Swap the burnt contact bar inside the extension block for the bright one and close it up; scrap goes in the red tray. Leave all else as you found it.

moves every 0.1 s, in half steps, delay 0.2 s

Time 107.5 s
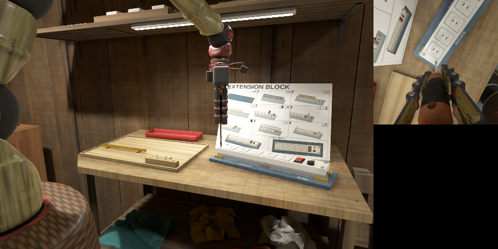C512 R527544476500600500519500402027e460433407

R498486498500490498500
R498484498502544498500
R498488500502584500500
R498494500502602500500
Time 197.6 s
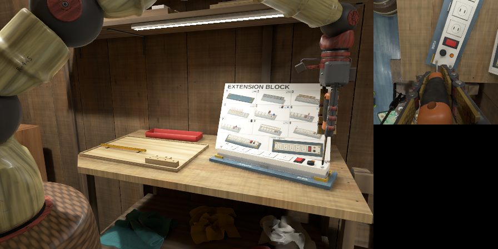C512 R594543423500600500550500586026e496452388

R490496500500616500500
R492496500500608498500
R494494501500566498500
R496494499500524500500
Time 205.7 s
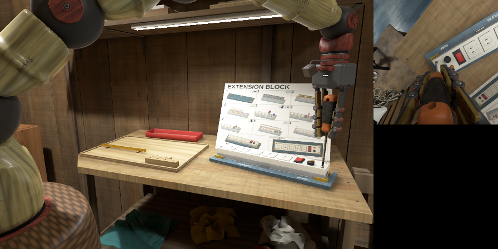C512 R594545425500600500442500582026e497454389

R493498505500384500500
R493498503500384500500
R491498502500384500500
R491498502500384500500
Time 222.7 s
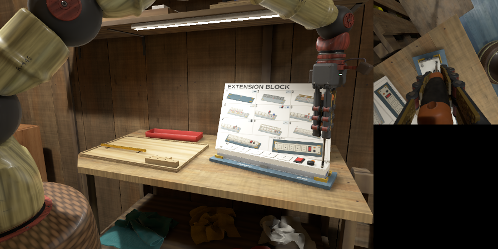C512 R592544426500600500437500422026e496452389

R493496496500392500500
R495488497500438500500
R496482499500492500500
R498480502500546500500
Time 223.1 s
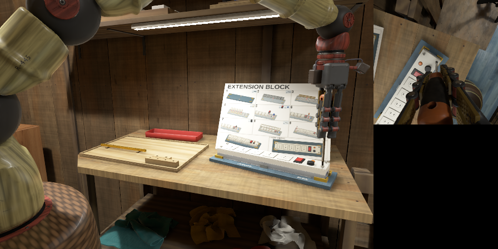C512 R592544425500600500512500401026e495451388

R500488502500586500500
R500494502500602500500
R500496502500604500500
R500494502500604500500
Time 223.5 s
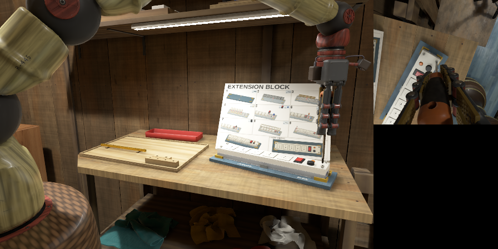C512 R592542425499600500481500402026e495451388

R502496502500606500500
R502496500500606498500
R500496498500606500500
R500494498500606500500
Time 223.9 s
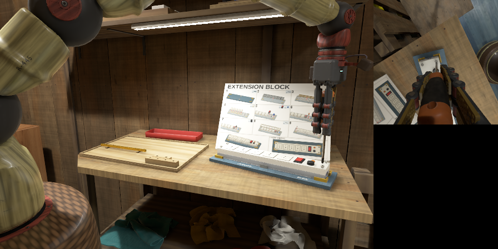C512 R593542426500600500412500453026e496452389

R501496496500606500500
R499496496500606500500
R499496496500606500500
R499496496500604500500
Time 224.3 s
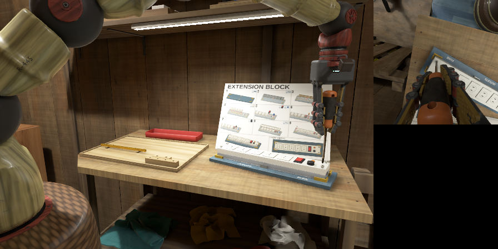C512 R594542425500600500405500531026e496453389

R497496495500604500500
R497496495500606498500
R497494495500600498500
R495494497500562500500
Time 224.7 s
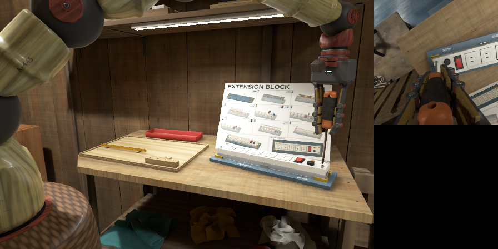C512 R594542425500600500455500589026e496453388

hold
hold
R498496500500500500500
hold
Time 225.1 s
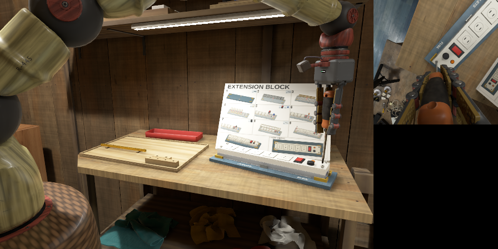C512 R594542424500600500490500600026e496452388

R496498499
R496504499
R496510499500494500500
R496508499500456500500
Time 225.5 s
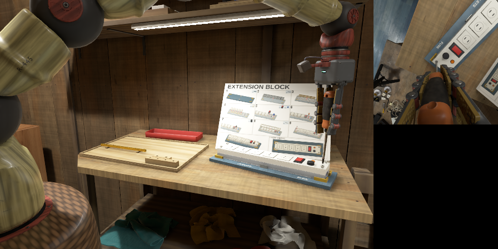C512 R594543424500600500491500600026e497453388

R498500502500414500500
R495498503500394500500
R495498503498390500500
R495498503498390500500
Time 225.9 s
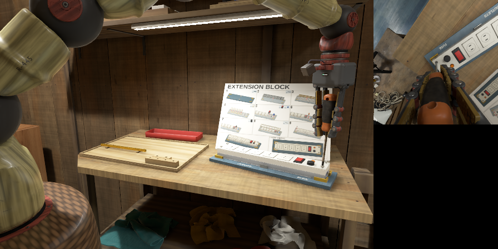C512 R594544425500600500450500587026e497453388

R495498503498390500500
R493498503500390500500
R493498503500390500500
R491498502498392500500
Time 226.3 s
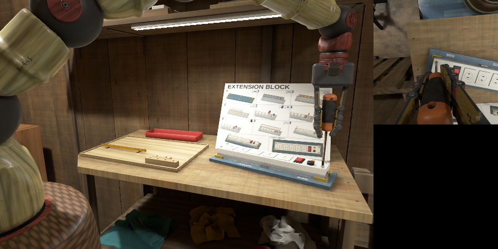C512 R594544425500600500402500522026e496453389

R492498500498392500500
R492498500500390500500
R492498498500390500500
R492498498500390500500
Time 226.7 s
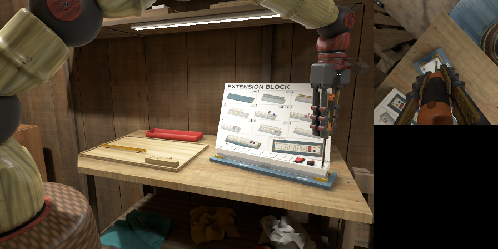C512 R593544426500600500417500444026e496452389

R492498498500398500500
R494498499500436500500
hold
hold
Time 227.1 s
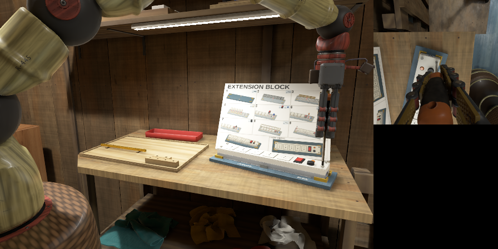C512 R592544425500600500479500402026e495452389

hold
R496490499
R496484499
R496482499
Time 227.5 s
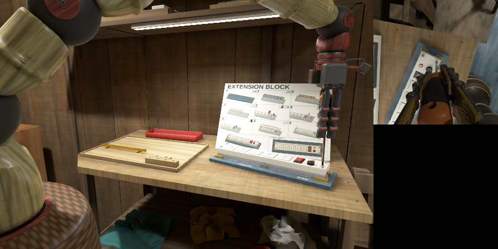C512 R592544425500600500483500401026e495452388

R491484502
R464486513498500498500
R433484526499500496500
R404478538499500496500
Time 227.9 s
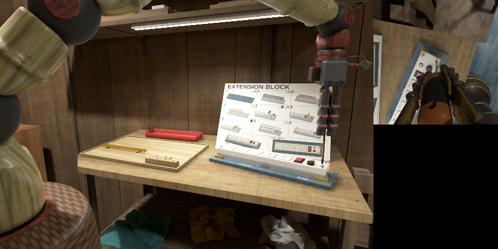C512 R591542426500600500483500402026e493449389

R390474545499500496500
R385476546499500496500
R385480546499500496500
R385484546501502496500
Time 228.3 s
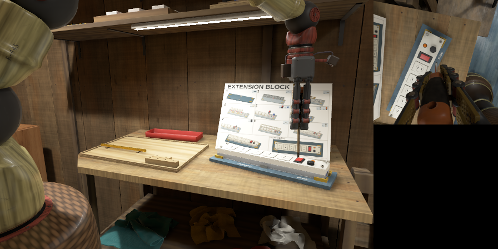C512 R570538434504600500483500401026e475434390

R383486546500502498500
R383490546498500498500
R383494548499500496500
R383498548
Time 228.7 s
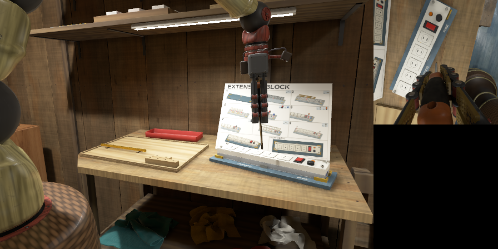C512 R548536443508600499482501402026e462426390

R383498548500500498500
R385496548501500496500
R385498546499500496500
R385500546501502496500
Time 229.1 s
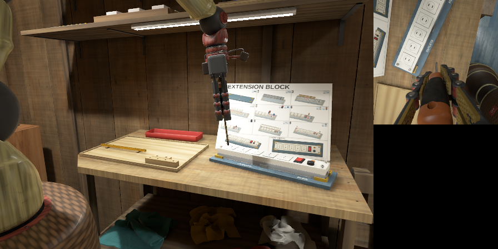C512 R520536455512599499482501402026e443419390

R385504547500502498500
R386512545500500498500
R388520545500500498500
R388526545501500496500
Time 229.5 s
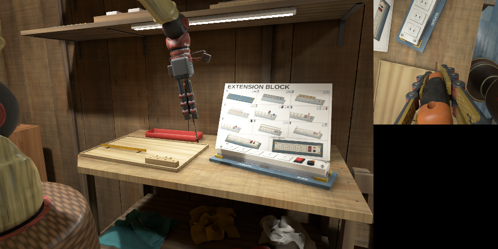C512 R495537466516599498481501402026e432417391

R390524545501500496500
R399522541500500498500
R412522536500500498500
R442526522
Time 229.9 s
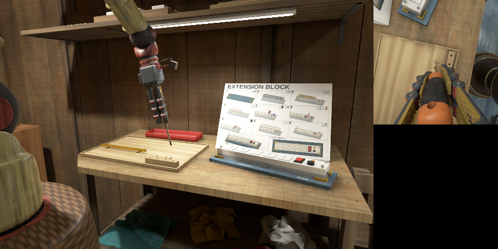C512 R471543476521598497481501402026e425418395

R471526510
R492516500
hold
hold
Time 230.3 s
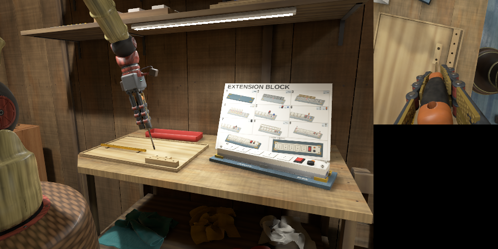C512 R460549480521598497481501402026e423420399

hold
hold
hold
R502498498
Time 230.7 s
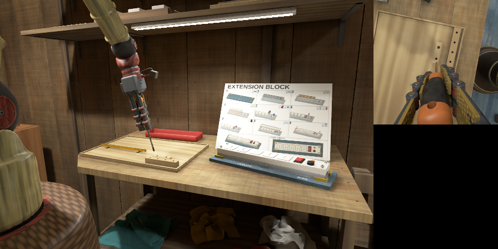C512 R460549480521598498481502402026e423420399

R505498497
hold
hold
hold
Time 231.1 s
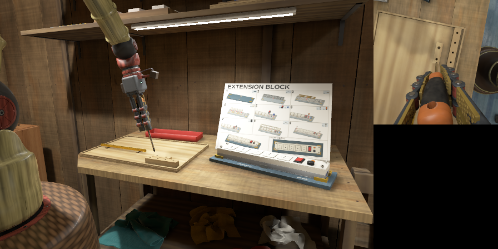C512 R461549480521598497481501402026e423420400

R507504495500502498500
R513512495
R511514494
R507510495
R503506495
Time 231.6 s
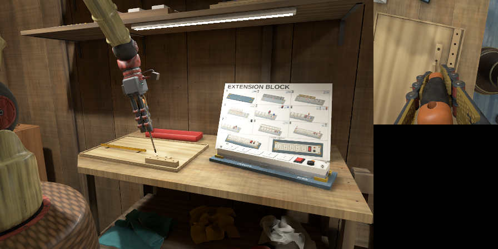C512 R462551480522598497480502402026e424421401

R503506495
R503506497
R502506498
R503506497
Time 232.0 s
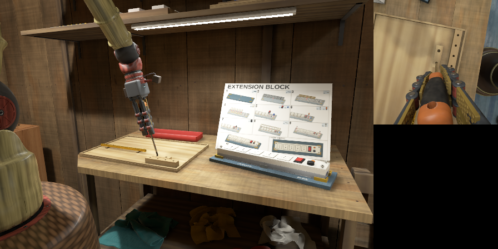C512 R463554479522598498481502402026e424421401

R501506496498500498500
R493504496498500489500
R486502499496500481500
R488500499497500485500
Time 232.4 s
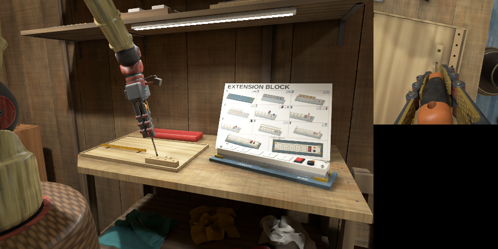C512 R463556480522597497480502402026e424422403

hold
hold
hold
hold
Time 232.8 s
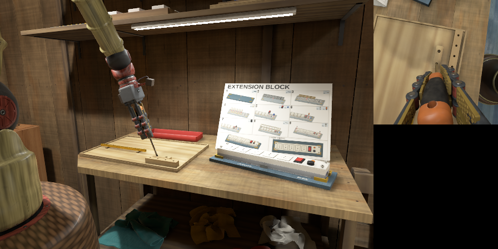C512 R461556480531595496481502402026e422423404

hold
hold
hold
R497498495
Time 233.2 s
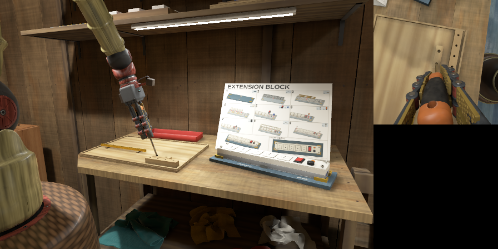C512 R461556480531595496481502402026e422423404

hold
hold
R498496498
R498498498500500502529
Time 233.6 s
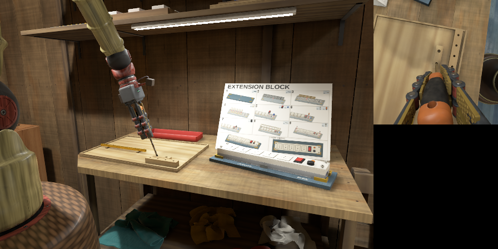C512 R461556480531595496481502402026e422423404

hold
hold
hold
hold
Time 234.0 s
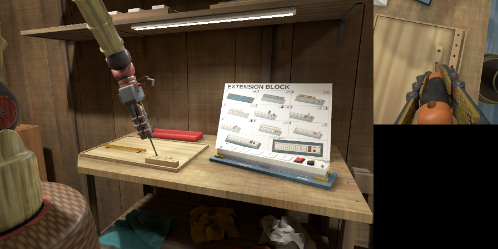C512 R461556480531595496481502402027e422423404

hold
hold
R501496496
hold
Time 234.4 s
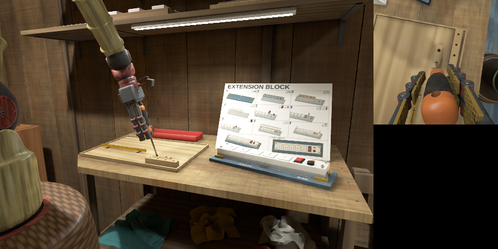C512 R461557480530595496481502402057e422423404

hold
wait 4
R503496497
hold
hold
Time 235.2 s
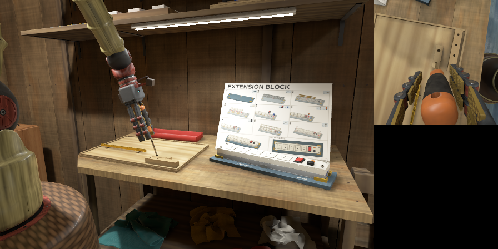C512 R461556480530595496481502402058e422423404

hold
R505480497
R516464493
R546454488
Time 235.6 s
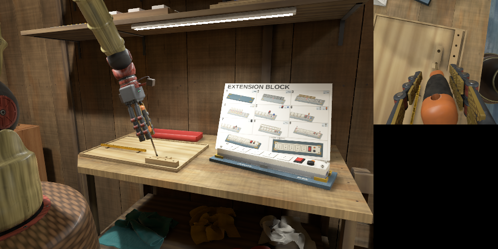C512 R461556479530595496481502402058e422422403

R574458481500502500522
R591474479502506502500
R595494476503510507500
R604508472505514507500
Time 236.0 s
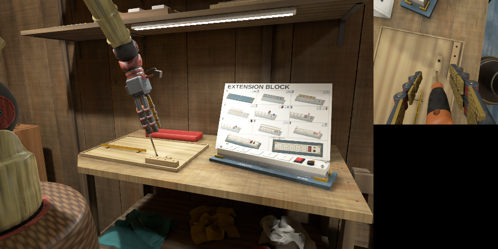C512 R470549478530595496480502402058e424420399

R611514469507516508500
R614518468506516510500
R616516468506516510500
R614518468504518509500
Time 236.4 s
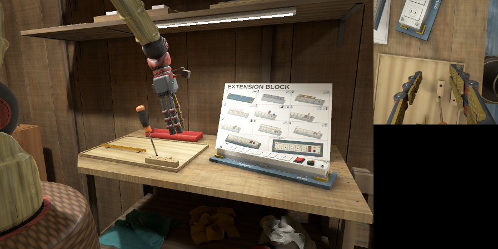C512 R496551472522597497469504405059e438423400

R614516468505518507500
R614518468505518507500
R614518468504518509500
R615516470504518509500
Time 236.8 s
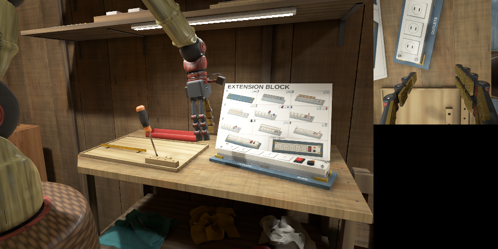C512 R518554466515599498458504409080e450427402

R613516470504516509500
R611518469502516509500
R607518468503518507500
R591512475503514505500
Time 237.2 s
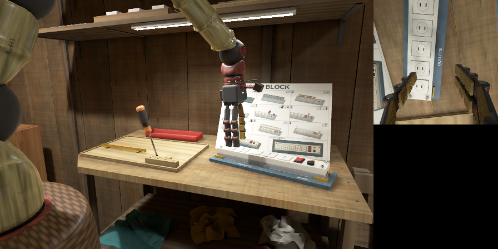C512 R546559459505600499445502416080e472440403

R565508482501510504500
R533502489
R507498497500502498500
hold
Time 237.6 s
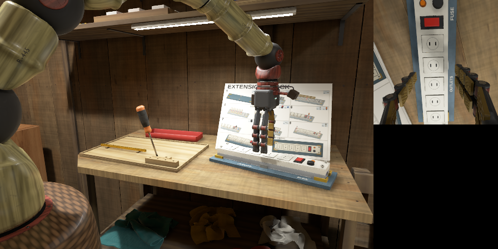C512 R564563454499600499438499422080e483449403

hold
hold
hold
hold
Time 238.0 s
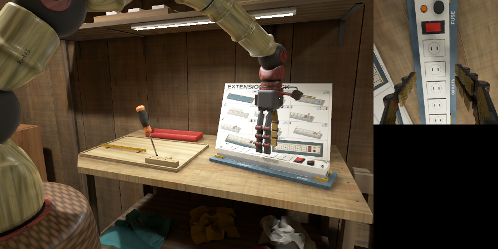C512 R564563454500600500437500422080e483448403

R496496501
hold
hold
hold
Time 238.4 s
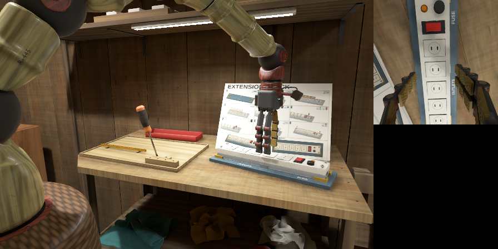C512 R564563455500600500437500422080e483448403

R498522500
R498544500500500500460
R496536499500500500460
R498506502502500500460
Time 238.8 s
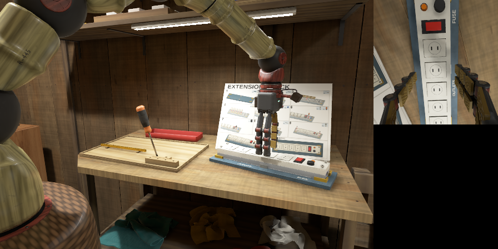C512 R564568455500600499437500422080e484451404

hold
hold
R498496500500500500460
R500498500500500500460
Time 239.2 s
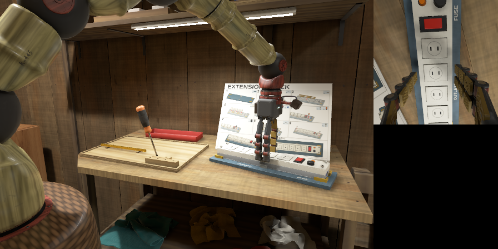C512 R564569455500600500437500422072e485451404

R498498500500500500460
R498498498500500498490
R498498500500500500490
R498498500498500500490
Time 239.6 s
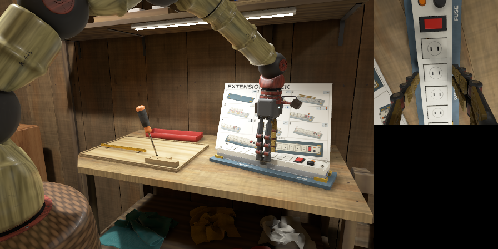C512 R564569455500600501437500422065e485451404

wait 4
R496496499
R496494499
R498492500
R498490500
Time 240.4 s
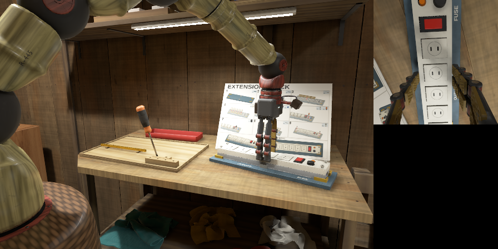C512 R564569455500600500437500422065e485451404

R498488500
hold
R498492500
R498492500
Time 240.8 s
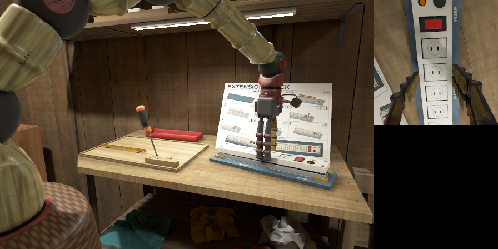C512 R564568455500600500437500422065e484451404

hold
R496492499
R496492499
R498490500
